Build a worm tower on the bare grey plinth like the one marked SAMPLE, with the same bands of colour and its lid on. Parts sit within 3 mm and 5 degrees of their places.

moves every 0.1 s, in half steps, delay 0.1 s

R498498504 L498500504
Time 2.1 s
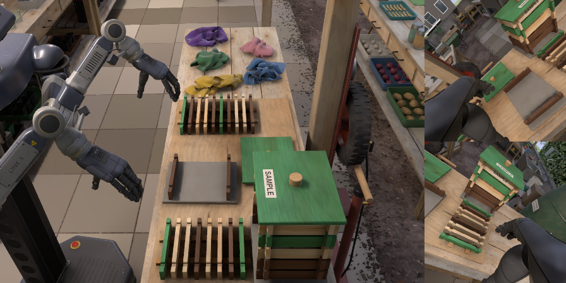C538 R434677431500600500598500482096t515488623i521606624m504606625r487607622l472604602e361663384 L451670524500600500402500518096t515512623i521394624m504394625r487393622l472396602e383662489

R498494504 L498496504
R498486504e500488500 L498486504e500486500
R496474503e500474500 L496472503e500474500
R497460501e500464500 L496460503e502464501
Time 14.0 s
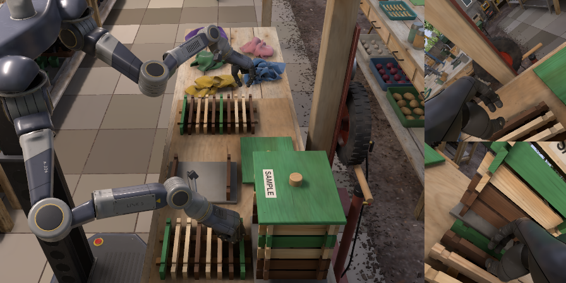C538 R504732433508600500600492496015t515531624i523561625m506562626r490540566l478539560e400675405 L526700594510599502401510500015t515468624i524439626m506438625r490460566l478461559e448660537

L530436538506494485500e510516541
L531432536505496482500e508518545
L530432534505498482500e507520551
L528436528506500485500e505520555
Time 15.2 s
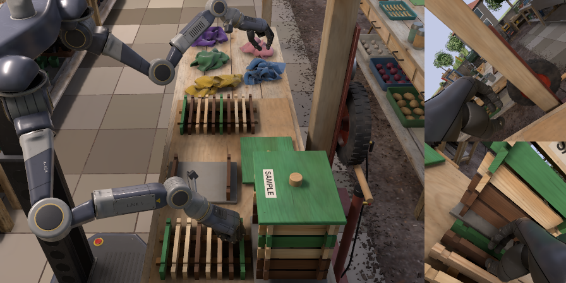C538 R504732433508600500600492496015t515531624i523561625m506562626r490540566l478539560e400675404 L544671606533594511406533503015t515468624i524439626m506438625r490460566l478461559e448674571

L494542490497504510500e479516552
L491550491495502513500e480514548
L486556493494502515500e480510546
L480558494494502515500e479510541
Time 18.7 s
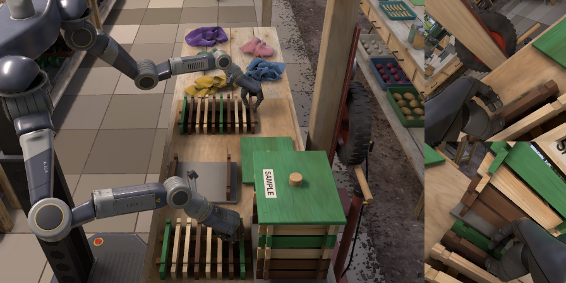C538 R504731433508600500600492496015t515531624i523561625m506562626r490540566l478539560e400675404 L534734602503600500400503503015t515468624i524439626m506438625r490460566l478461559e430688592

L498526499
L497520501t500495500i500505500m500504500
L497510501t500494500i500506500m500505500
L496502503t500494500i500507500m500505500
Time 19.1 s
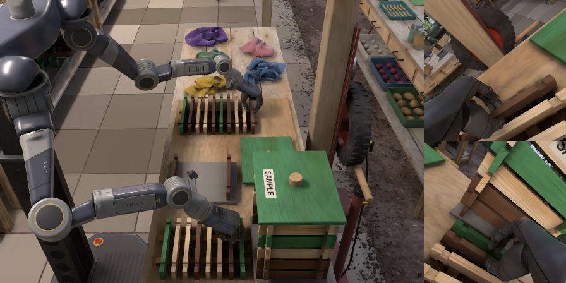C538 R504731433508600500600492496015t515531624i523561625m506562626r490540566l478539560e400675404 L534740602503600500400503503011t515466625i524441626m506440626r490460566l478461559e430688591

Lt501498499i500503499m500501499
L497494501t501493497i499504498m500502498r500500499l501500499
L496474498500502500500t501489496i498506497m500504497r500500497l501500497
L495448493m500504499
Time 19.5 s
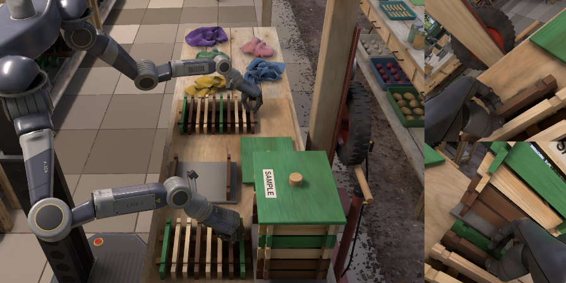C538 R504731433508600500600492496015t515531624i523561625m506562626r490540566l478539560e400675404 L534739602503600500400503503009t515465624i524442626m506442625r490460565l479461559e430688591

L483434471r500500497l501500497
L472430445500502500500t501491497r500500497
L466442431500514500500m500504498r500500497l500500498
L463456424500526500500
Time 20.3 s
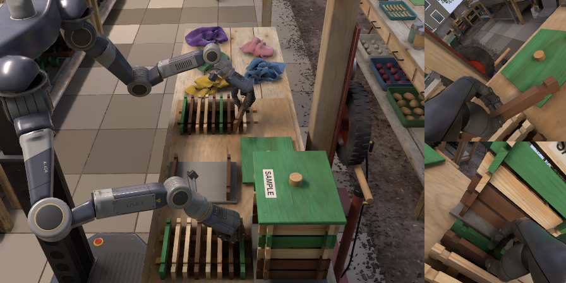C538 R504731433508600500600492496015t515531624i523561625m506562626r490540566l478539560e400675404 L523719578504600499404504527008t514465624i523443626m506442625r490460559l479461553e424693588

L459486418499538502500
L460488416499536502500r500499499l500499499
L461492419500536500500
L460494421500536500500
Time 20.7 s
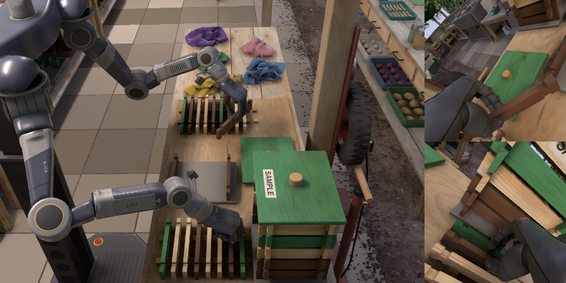C538 R504731433508600500600492496015t515531624i523561625m506562626r490540566l478539560e400675404 L514715557503600499417503556008t514465624i523443625m506442625r490459557l478459552e422695586

L461496419499536502500t502491498r499499499l500499499
L461498419499536502500
L461498419500536500500
L459500418500536500500r500499499
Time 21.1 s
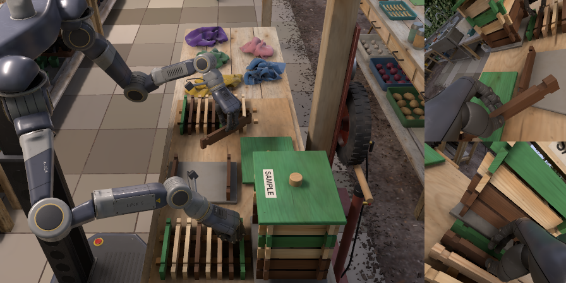C538 R504731433508600500600492496015t515531624i523561625m506562626r490540566l478539560e400675404 L505715539502600498436503577008t515465624i523443625m506442625r490458556l478458551e423696583

L458502420499536502500
L460504421499536502500
L463506420500536500500e518490487
L461508419498536499500
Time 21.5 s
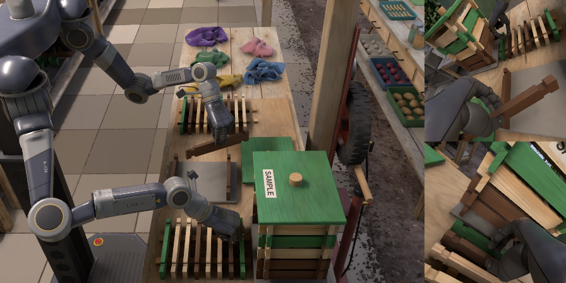C538 R504731433508600500600492496015t515531624i523561625m506562626r490540566l478539560e400675404 L497716520501600498460502592008t515465624i523443625m506442625r490457556l478458551e425695579

L460508421498536499500
L460510421500536500500
L462514422500536500500
L461516423500534500500
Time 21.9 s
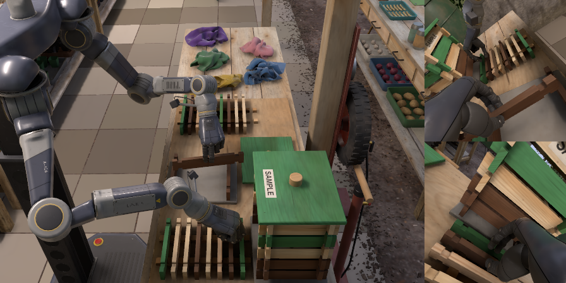C538 R504731433508600500600492496015t515531624i523561625m506562626r490540566l478539560e400675404 L488719502501600498488502599008t515465624i523442625m506442625r490457556l478458550e429693574

L465518430499526502500
L471516440498518499500
L480510465498508499500
hold
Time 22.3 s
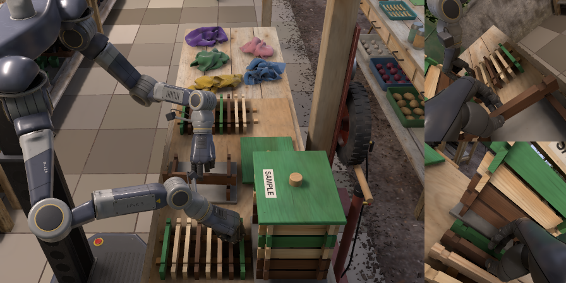C538 R504732433508600500600492496015t515531624i523561625m506562626r490540566l478539560e400675404 L481723487500600498506502600008t515465624i523442625m506442625r490457556l478458550e433690567

hold
Lt501490497i500504499
hold
hold
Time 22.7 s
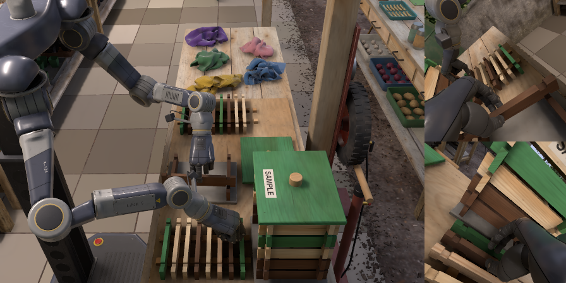C538 R504731433508600500600492496015t515531624i523561625m506562626r490540566l478539560e400675405 L481723487500600498505502600008t515465624i524442626m506442625r490457556l478458550e433690566

hold
L498498504
hold
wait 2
L496510503500498500500
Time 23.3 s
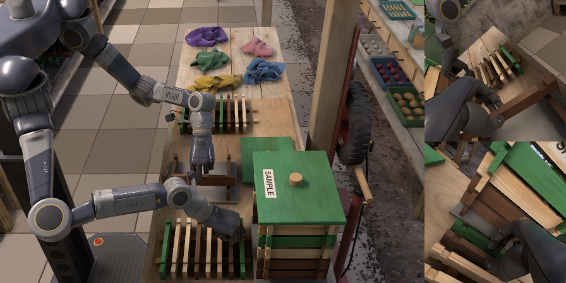C538 R504731433508600500600492496015t515531624i523561625m506562626r490540566l478539560e400675404 L481723487500600498505502600008t515465624i524442626m506442625r490457556l478458550e433690566

L496520503500496500500
L496524503
L498524504
L498518504
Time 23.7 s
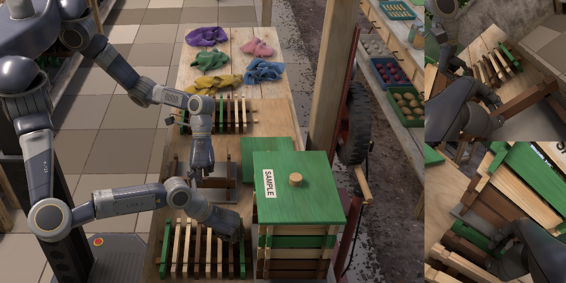C538 R504731433508600500600492496015t515531624i523561625m506562626r490540566l478539560e400675404 L481726487500600498504502600008t515465624i524442626m506442625r490457556l478458550e431692566

L497512501
L497506501
hold
hold
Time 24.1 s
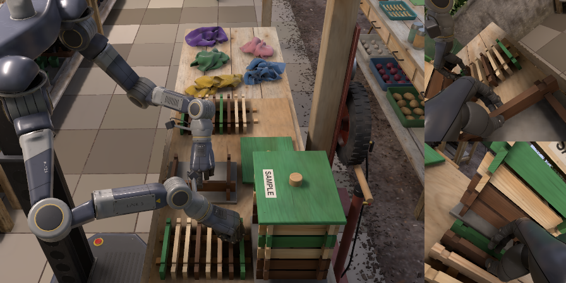C538 R504731433508600500600492496015t515531624i523561625m506562626r490540566l478539560e400675404 L481730487500600498504502600008t515465624i524442626m506442625r490457556l478458550e430692566

Lt501495499i499503499m500502499
L499498502t501500500i500501500m500501500
Lt500502500i500498500m500499500
L496494503t500503500i500497500m500497500
L496482503t500503500i500496500m500496500
L500470509498496499500t500504500i500494500m500495500r500501502l500501501
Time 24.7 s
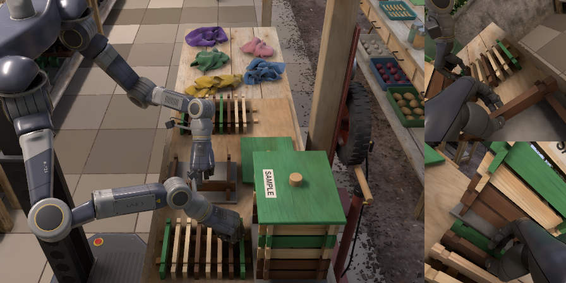C538 R504732433508600500600492496015t515531624i523561625m506562626r490540566l478539560e400675404 L481729487500600498504502600013t515468625i524440626m506439625r490457556l478458550e430692566

L507470538499484497500r500502506l501503503
L515482571500472500500t500499500i499501500m500501500r500501505l500502504
L518492586498466499500r500501503l500500505
L518498591498464499500r500500502l501500505
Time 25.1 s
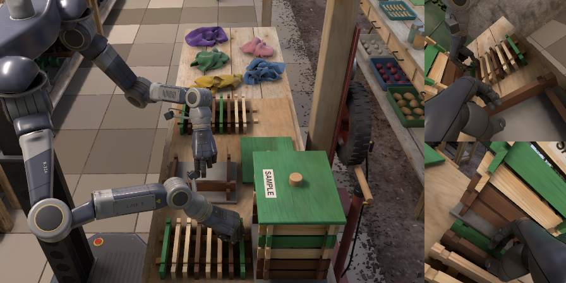C538 R504732433508600500600492496015t515531624i523561625m506562626r490540566l478539560e400675404 L484724497501600497488503599019t515470625i524436626m506437625r490459561l478460554e427694570

L518502591500464500500r500500502l501501504e458520532
L519504589501464498500r500500502l501501503
L522504588499464497500r500500502
L521504590498464499500r500500502
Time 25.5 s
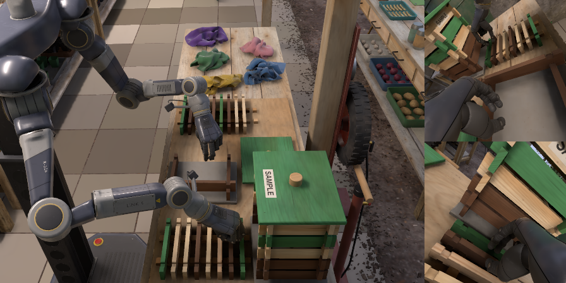C538 R504731433508600500600492496015t515531624i523561625m506562626r490540566l478539560e400675404 L489725517503600497461504592016t515469625i523438626m506438625r490460563l479461559e417700577

L519506589500464500500r500500502
L519506589501464498500
L519506589499464497500r500500501
L519506589498466499500
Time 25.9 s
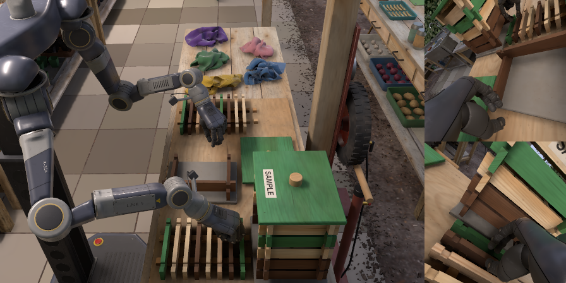C538 R504731433508600500600492496015t515531624i523561625m506562626r490540566l478539560e400675404 L494726537505600497437506578016t515469625i523438626m506438625r490460565l479461560e408703579

L520506587500464500500
L522508588500464500500
L521508590499464497500
L519508589499464497500
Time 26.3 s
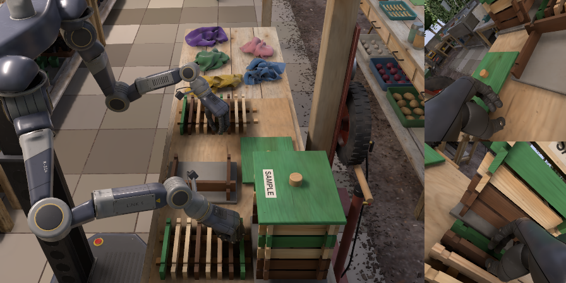C538 R504731433508600500600492496015t515531624i523561625m506562626r490540566l478539560e400675405 L499728557506600497418507557016t515469625i523438626m506438625r490460566l479461560e404704579

L518508586500464500500
L520508587500464500500
L519508589499464497500
L519508589499464497500
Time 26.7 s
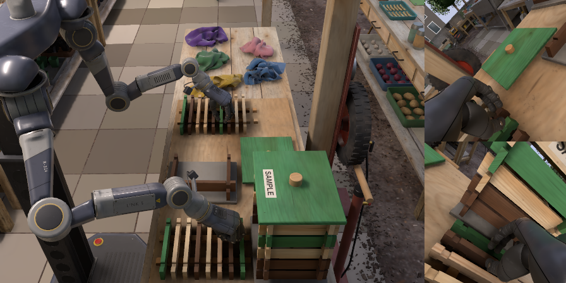C538 R504731433508600500600492496015t515531624i523561625m506562626r490540566l478539560e400675405 L503730574507600498407507535016t515469625i523438626m506438625r490460566l479461560e403704580

L519510589501464498500
L520510587501466498500
L519508580500476500500
L516508569500488500500e518488525
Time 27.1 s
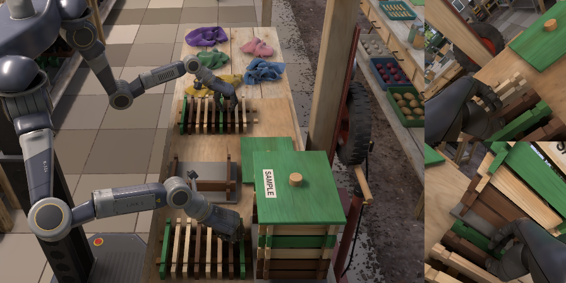C538 R504731433508600500600492496015t515531624i523561625m506562626r490540566l478539560e400675405 L508732593509600500401509509016t515469625i523438626m506438625r490460566l479461560e405703582

L508504540e510492519
L501500512501498498500e502498505
hold
L496498498
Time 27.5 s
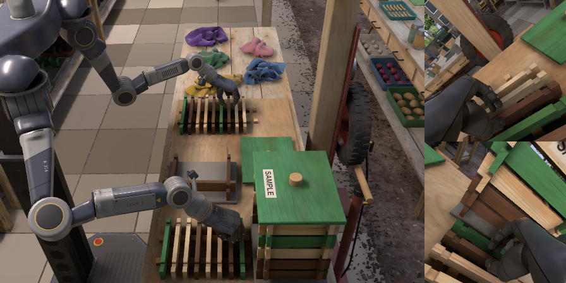C538 R504731433508600500600492496015t515531624i523561625m506562626r490540566l478539560e400675405 L510733603509600500400509503016t515469625i523438626m506438625r490460566l479461560e407702586

hold
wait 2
L496500498
L496500498
hold
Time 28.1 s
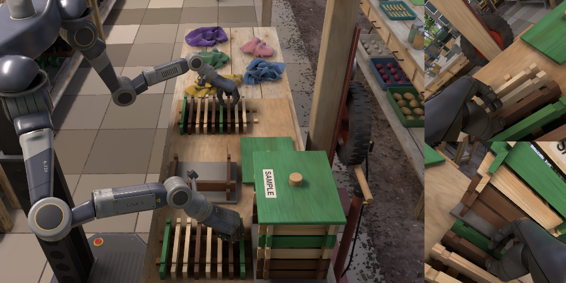C538 R504731433508600500600492496015t515531624i523561625m506562626r490540566l478539560e400675405 L510733603509600500400509503016t515469625i523438626m506438625r490460566l479461560e407702585

hold
L499514502
L499526502499502502500
L499526502
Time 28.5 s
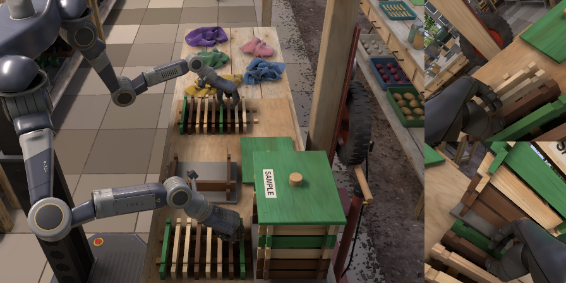C538 R504731433508600500600492496015t515531624i523561625m506562626r490540566l478539560e400675405 L510736603509600500400509503016t515469625i523438626m506438625r490460566l479461560e407702585

L499520502t500495500i500506500m500504500
L498510499t500494500m500505500
L497504496t500494500i500507499m500505500
Lt500496499i500503499m500501500
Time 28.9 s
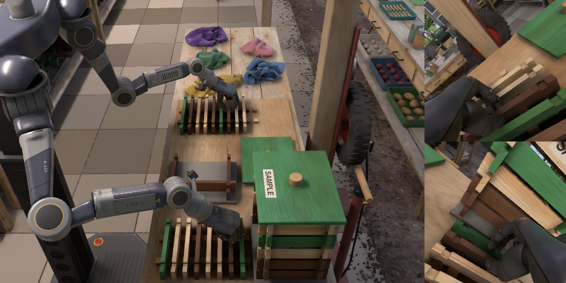C538 R504731433509600500600491496015t515531624i523561625m506562626r490540566l478539560e400675405 L510739603508600500400508504010t515466625i524442626m506441626r490460566l479461560e407702585

L496498498t501492497i499504498m500502498r500500499l500500499
L495476497t501489496i499505498m500503498r500500497l501500497
L495448493
L490432477499506497500t501491497i499506498r500500497l501500497
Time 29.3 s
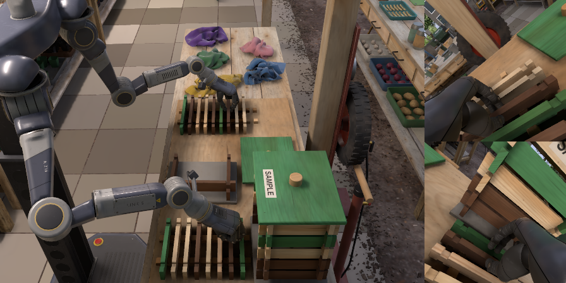C538 R504732433508600500600492496015t515531624i523561625m506562626r490540566l478539560e400675405 L510735602508600500400508504008t515465625i524442626m507442625r490460564l479461558e407702585

L484430458500514500500m499504498r500500497l500500497
L480446447500524500500
L481462445500534500500r500500497l500500498
L479476444501538503500l500499498
